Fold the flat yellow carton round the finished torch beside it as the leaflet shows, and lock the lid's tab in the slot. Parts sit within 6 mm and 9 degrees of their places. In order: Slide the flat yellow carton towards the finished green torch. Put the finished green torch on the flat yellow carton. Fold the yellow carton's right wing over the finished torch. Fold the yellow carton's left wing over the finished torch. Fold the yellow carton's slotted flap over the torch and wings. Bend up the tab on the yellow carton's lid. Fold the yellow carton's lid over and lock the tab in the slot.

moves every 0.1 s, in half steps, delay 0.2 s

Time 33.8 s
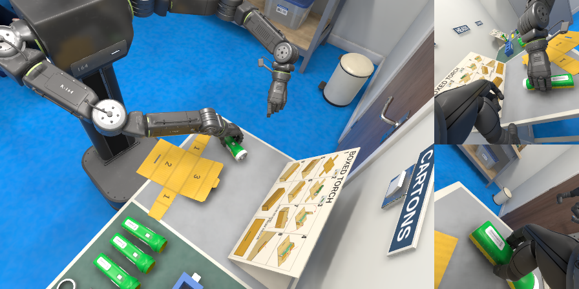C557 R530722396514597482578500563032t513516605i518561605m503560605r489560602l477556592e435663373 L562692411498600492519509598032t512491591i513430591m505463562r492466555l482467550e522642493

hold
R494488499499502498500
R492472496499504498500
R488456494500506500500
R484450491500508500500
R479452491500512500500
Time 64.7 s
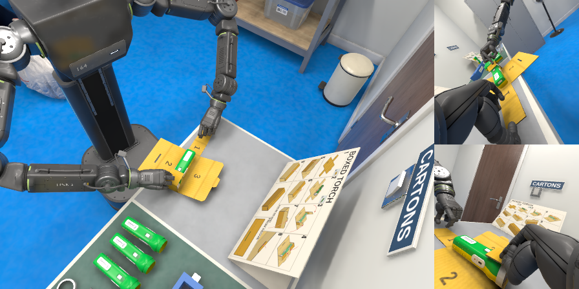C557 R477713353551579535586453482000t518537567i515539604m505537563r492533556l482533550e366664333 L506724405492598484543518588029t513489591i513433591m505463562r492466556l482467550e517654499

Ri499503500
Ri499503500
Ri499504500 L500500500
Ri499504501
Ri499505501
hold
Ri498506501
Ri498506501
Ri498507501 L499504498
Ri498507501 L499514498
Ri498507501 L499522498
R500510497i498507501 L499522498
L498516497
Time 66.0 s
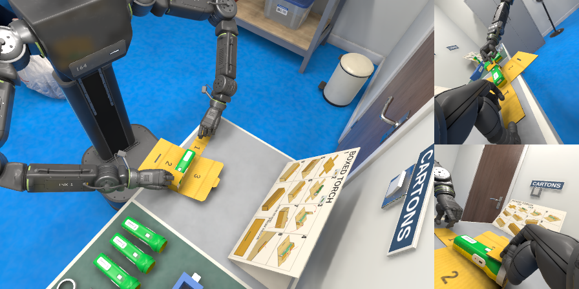C557 R477713353551579535586453482000t518537567i514542605m505537563r492533556l482533550e366664333 L506725405492598484543518588029t513489591i513433591m505463562r492466556l482467550e517654498

L495508493
Ri499504500 L493504490
Ri499503500 L492504489t500499500
Ri499503500 L494502487
L496498491498500501500
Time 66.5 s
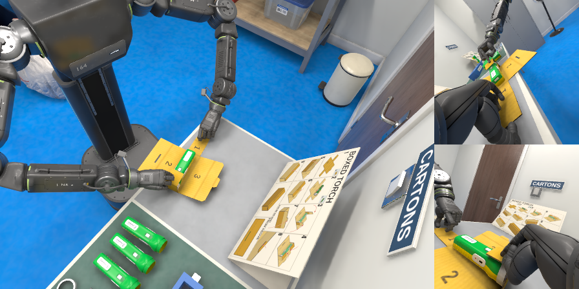C557 R477713353551579535586453482000t518537567i514544606m505537563r492533556l482533550e366664333 L505728404492598484543518588029t513490591i513433591m505463562r492466556l482467550e517656497

Ri499502500 L495492493495500503500
Ri499502500 L497480495489500505500
Ri499502500 L495470493485500506500t499498499
Ri499502500 L494464492481500508500
Ri499502500 L492462489480500509500t499497498
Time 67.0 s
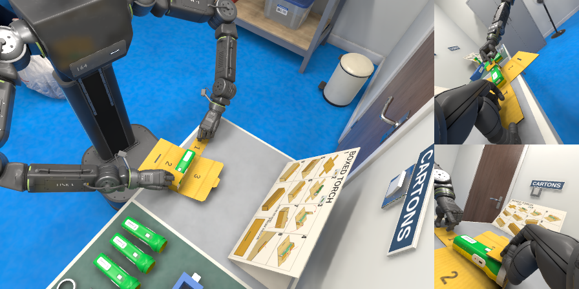C557 R477713353551579535586453482000t518537567i514544605m505537563r492533556l482533550e366664333 L505726403490598481543521588030t513491592i513433591m505463562r492466556l482467550e517657497

Ri499502500 L491462484478500510500
Ri499502500 L494468487481500508500t499496498
L500478500489500505500
Ri499501500 L506492515500500500500
L509514520511500495500
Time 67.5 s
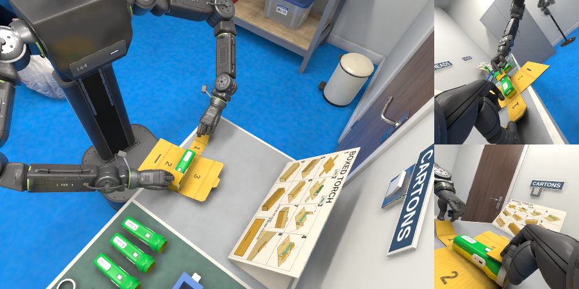C557 R477713353551579535586453482000t518537567i514544606m505537563r492533556l482533550e366664333 L504719401485593468541536584027t513488590i513433591m505463562r492466556l482467550e515657501

L508532519519500492500t500501500
L504544509519500492500t501502501
L500540503514500492500
Ri499500499 L497532495
L493520490t500501500
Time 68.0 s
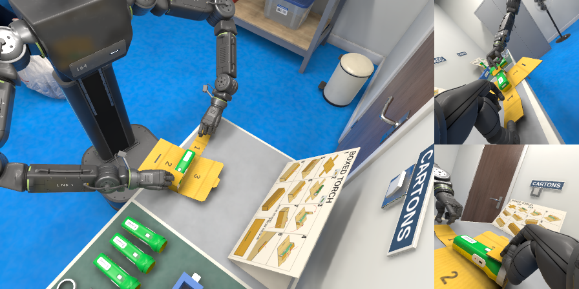C557 R477713353551579535586453482000t518537567i514544606m505537563r492533556l482533550e366665333 L506723405488596476542527587027t513488590i513433591m505463562r492466556l482467550e516656501

L491510484498500501500e503506483
Ri500500499 L489500481497500502500t500502500i500498500
L491490480492500503500
L491480484491500504500t500503502i500496503
L492466489487500506500t500504503
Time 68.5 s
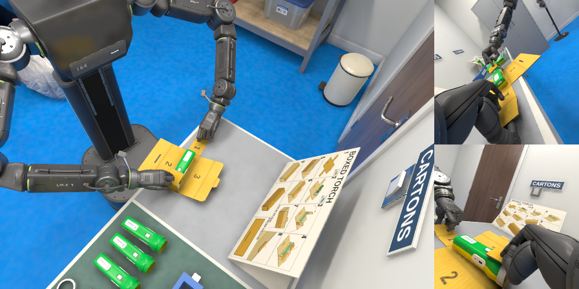C557 R477713353551579535586453482000t518537567i514543605m505537563r492533556l482533550e366664333 L504727402488597477542526587030t513490591i513432591m505463562r492466556l482467550e516658498

L493452490486500508500t501504503i500497503
Ri499500499 L493444490484500509500t500504505i500497504
L494442487485500506500t499503504i499497504
L491442484486500508500t499503505i500496505
Ri500499499 L488444479487500506500t500503503i500496504
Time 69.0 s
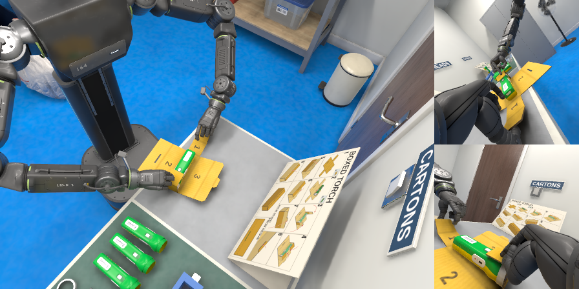C557 R477713353551579535586453482000t518537567i514543605m505537563r492533556l482533550e366664333 L503718399484593468541536584038t513495596i513426597m505463562r492466556l482467550e516658499

L487448475489500505500t500506506i500496505
L487456475491500504500t500504505
L490472482t500501503
Ri500499499 L494486492t500497501
hold
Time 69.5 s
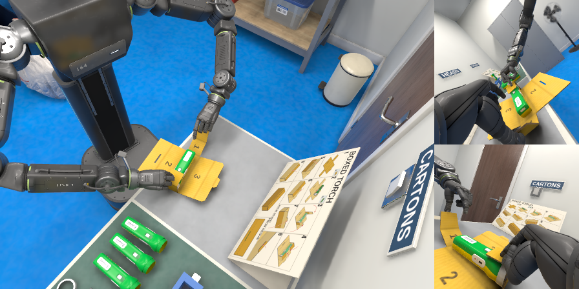C557 R477713353551579535586452482000t518537567i514543605m505537563r492533556l482533550e366664333 L501707394481589460539545580049t513503603i512420603m505463562r492466556l482467550e516657500

Ri500499499 Lt500497500
Ri500499499
Ri500499499
Ri500499499 L499494491502500506500t501503501i501497502
Ri500499499 L500482476508500519500i500497502
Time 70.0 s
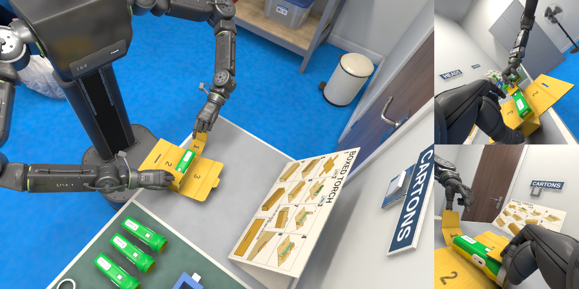C557 R477713353551579535586452482000t518537567i514543605m505537563r492533556l482533550e366664333 L500706394480589459539545580046t513500604i512420604m505463562r492466556l482467550e516657500

Ri500499499 L496472456514500527500t501504501i500497501e516500450
Ri500499499 L490468444516500526500i500498500e520496437
Ri500499499 L482472437515500519500t500502500i500497499
Ri500499499 L479478434515502514500t499502499i500497499
Ri500499499 L476486434518502512500t499503499i500496499
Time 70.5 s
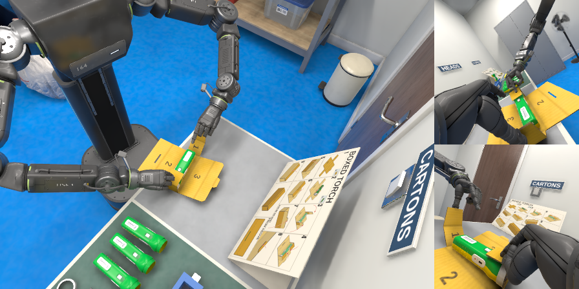C557 R477713353551579535586452482000t518537567i514543605m505537563r492533556l482533550e366664333 L499702387468588466533544583054t514506605i513415605m505463562r492466556l482467550e518657493

Ri500499499 L477494436520504511500i500496499
Ri500499499 L478502437522504507500
Ri500499499 L480510441523504506500
Ri500499499 L481516445526506506500
Ri500498499 L483522451526506509500
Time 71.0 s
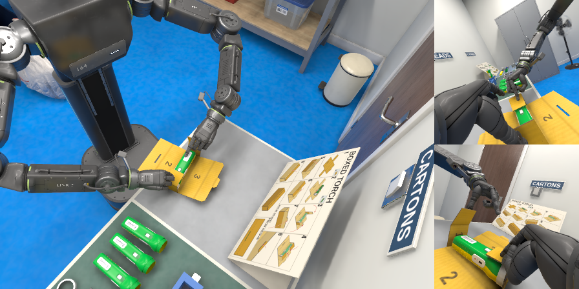C557 R477713353551579535586452482000t518537567i514543605m505537563r492533556l482533550e366665333 L494700373460589480532535588059t513509603i513412604m505463562r492466556l482467550e521656476

L484528460524506510500e488502423
L488532469522506511500
L491534477521508510500t499499500
L495532486519508506500
L497528492521508502500
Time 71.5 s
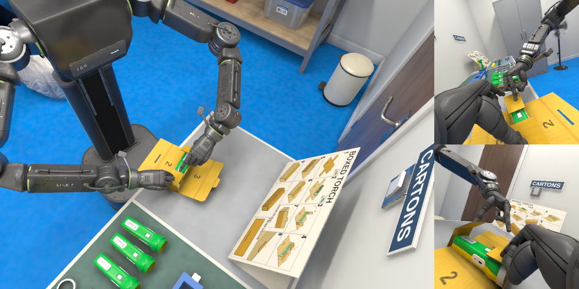C557 R477713353551579535586452482000t518537567i514543605m505537563r492533556l482533550e366664333 L491706364452588500535519592059t513510603i513412604m505463562r492466556l482467550e518657457

L498522501523512498500
L497518507527514493500t498499500
L496516508525516490500
L495512503522514490500
Ri500498499 L494508502518512490500
